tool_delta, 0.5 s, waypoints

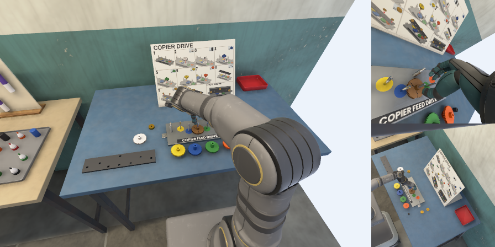R 54 491 489, 4 100 2, 58 -4 81, 32, tips 13 17 104, 20 62 105, 5 62 105. Base. Head -9 47. Camera 574, 0 73 69, 100 0 0

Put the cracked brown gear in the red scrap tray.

R501499547500500500488t500507500i500494500m500492500 B500500500
